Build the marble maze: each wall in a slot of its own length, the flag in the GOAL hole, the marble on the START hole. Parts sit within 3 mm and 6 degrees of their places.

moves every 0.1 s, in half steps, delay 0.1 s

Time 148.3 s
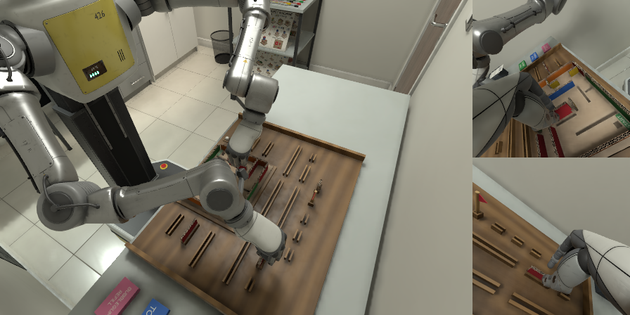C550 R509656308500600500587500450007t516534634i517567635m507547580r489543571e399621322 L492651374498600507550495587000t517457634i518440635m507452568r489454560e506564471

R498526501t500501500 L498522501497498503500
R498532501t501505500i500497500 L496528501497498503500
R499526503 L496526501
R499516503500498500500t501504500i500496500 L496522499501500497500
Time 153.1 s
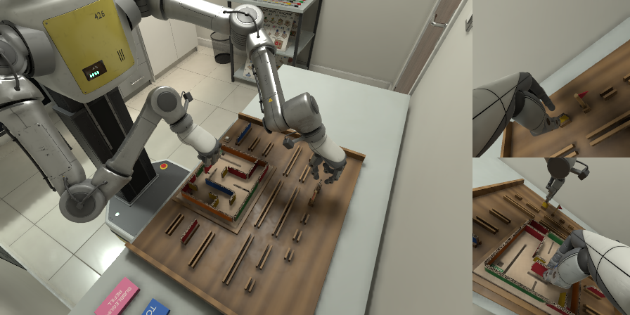C550 R470650375497600506587505450000t517542634i518559635m507549567r489546561e389644338 L556656361500600500414500550006t516466634i517433636m506453580r489457571e500583454

hold
hold
L496498501500498500500
hold
R498506501 L496506501
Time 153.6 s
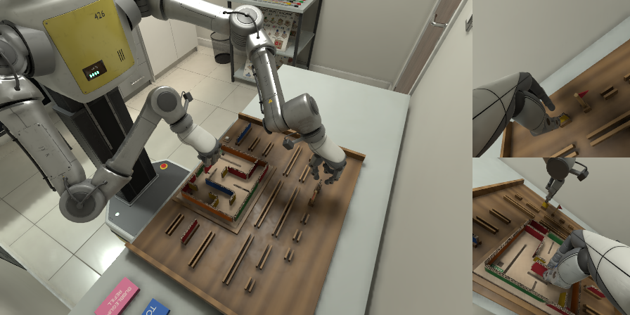C550 R470650375497600506587505450000t517542634i518559635m507549567r489546561e389644338 L556657361500600500413500550006t516466634i517433636m506453580r489457571e500583454

R499516498503500503500 L499520503
R501526497504500505500 L499528503t500497500i500504500
R500526500 L499528503t501495500i501505500
R501524502501500502500 L498520501i501506500
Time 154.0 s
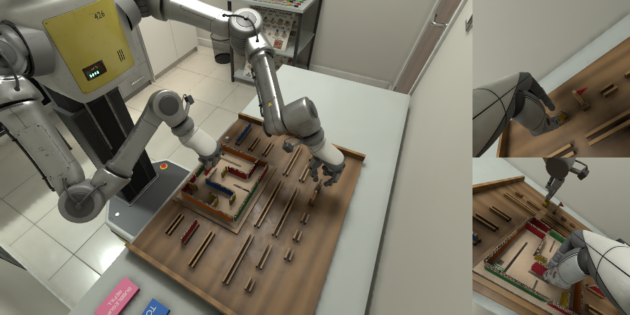C550 R470654375495600508586508450000t517542634i518559635m507549567r489546561e388644338 L556660361500600500413500550006t516465634i517434636m506453580r489457571e499586453

R500522500501500504500 L499510503t501496500i501506500
R502518499502500506500 L496504501t500496500i500506500
R500510500 Li500506499
R499504498 Lt500498499i500504498
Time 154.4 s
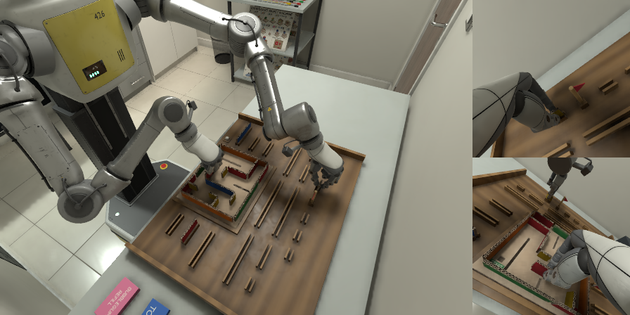C550 R471658375492599509586511450000t517542634i518559635m507549567r489546561e387645339 L556663361500600500413500550000t517460634i518440636m506453580r489457571e498588453

R499502496 Lt500493498i501508497m500500499r500499499
R501502496 Lt501488495i502511495m501500496r500500497
R499502498497500497500 Lt501487495i502512495r500500497
R496502501491500492500 Lt501487496i502512496m500500497r500500497
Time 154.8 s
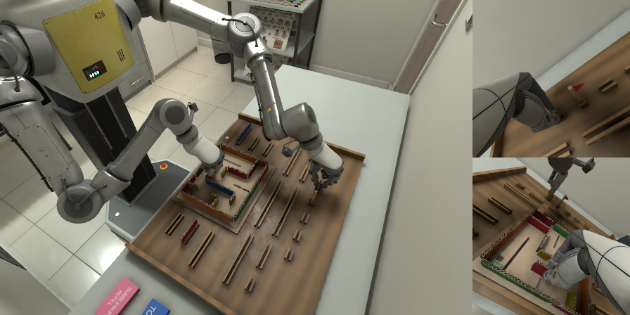C550 R471660374492599509586511450000t517542634i518559635m507549567r489546561e386645339 L556664361500600500413500550000t517459634i518442635m506453578r489456570e498588453

R492506507488500489500 Lt501488496m500500497r500500497
R492510509487500487500 Lt501488496i502513495m500500497r500500497
R492510509488500489500 Lt501488496m500500497r500499497
R494508506491500492500 Lt500488496m500500497r500499497
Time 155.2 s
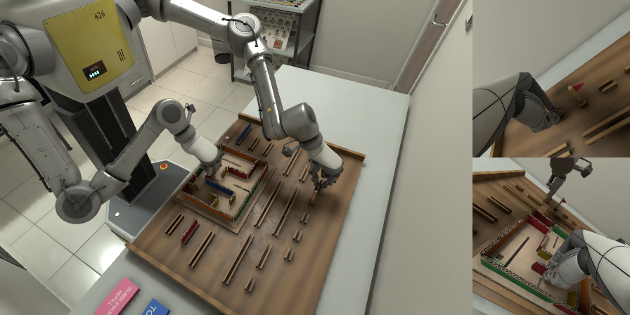C550 R470661374499600502586502450000t517542634i518559635m507549567r489546561e384646339 L556664361500600500413500550000t517459634i518442636m507453574r489457566e498588453

Lt500488496m500500497r500499497
Lt500488496m500500497r500499497
Lt500488496m500499497
Lt500488496r500499499
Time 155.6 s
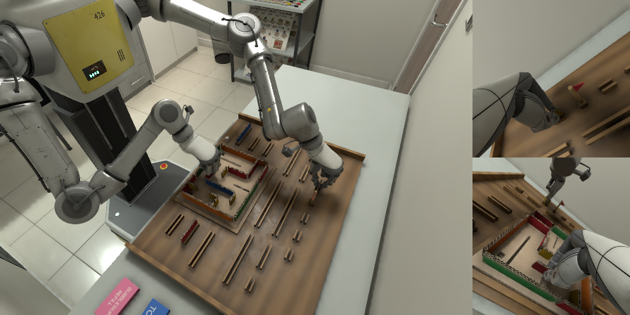C550 R470662375502600498586497450000t517542634i518559635m507549567r489546561e383647339 L556664361500600500413500550000t517459634i518443635m507453570r489455562e498588453

Rt501506498i501494498 L497488503t500488496r500499499e501490496
R498498501t500501500i500500501 L495474504500502500500t500488496
Rt500499500i500501500 L487452504500506500500t500488496
L475434506499512503500t500488496
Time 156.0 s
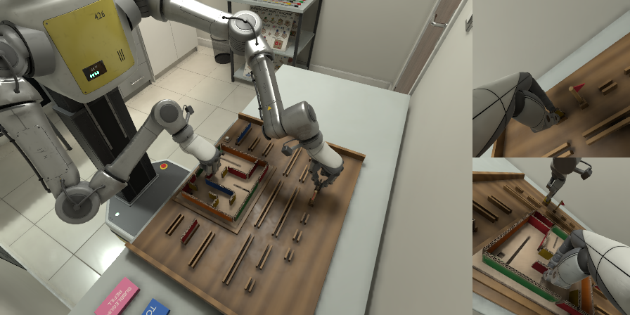C550 R470662375502600498586498450000t517542634i518560636m507549567r489546561e383647339 L556662361500600500413500550000t517459634i518443635m507452568r489454560e499586453

Rt500499500i500501499 L454434509499522504500t500488496
Rt500499500 L437452513499532504500t500487496e520458546
R499490503t499496500i499504500e506492494 L415476518500542506500t500487496
R499474503t500497500i500503500e515488493 L397492520498552507500t500487496
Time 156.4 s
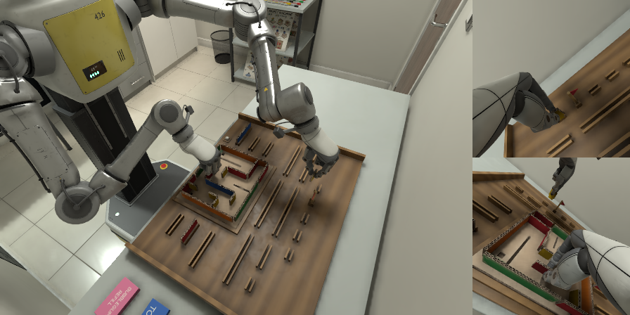C550 R470662375502600498587498450000t517540634i518561635m507549567r489546561e383647339 L548650362499600500421499562000t517459634i518443635m507452568r489454560e504577462

R497460492t500497500m500499503r500499503 L383498522499560509500t500487496
R495454479i500501500m500499505r500499506 L373500524499564511500t500487496
R487462454t499497500i499503500m500499509r500499506 L368498523499566511500t500487496i502512496
R480478422r500499506 L367498524499568511500t500487495e504470524
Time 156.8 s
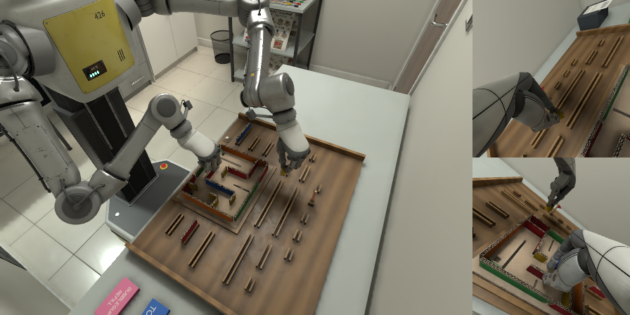C550 R470655373502600498586498450003t516537634i518564635m507548570r489545564e385645337 L525649367494600500451497587000t517459634i518443635m507452568r489454560e506573474

R473492393503500501500r500499505 L366498522499568511500t500488495e503466508
R469498375m499500502 L366498522499568511500t500488496i502513495
R466498368m499500502e413464430 L368500523499566511500t500488496
R466498368501500502500m500500502 L374500521499562509500t500488496
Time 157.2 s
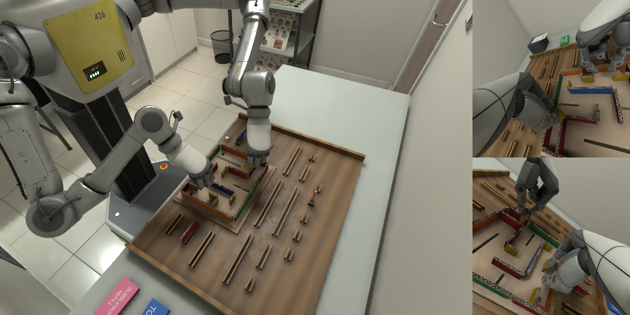C550 R465653354501600500587499450007t516534634i517567635m507547577r489543571e374641326 L499649371490599504497496600000t517459634i518442636m507452568r489454560e507567478

R469500382m500500502 L384500520501556508500t500487495
R477504406m500500502 L403500518501550508500t500487495
R483510438 L423498515500540506500t500487495
R491518467 L442500511500530506500t500487496e497508478
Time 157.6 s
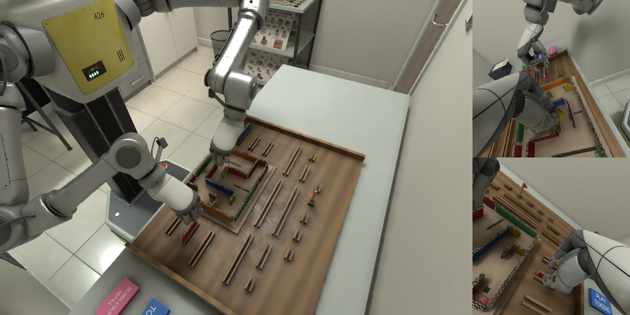C550 R459653329500600500587500450007t516534634i517567635m507547579r489543571e358634315 L476649376487599508536497593000t517459634i518443636m507452568r489454560e507566475

R496516489 L461504509501518504500t500487496e499508484
R498508501 L480506504501510502500t500487496e499512490
L491508503t500487495e500512494
Lt500487495
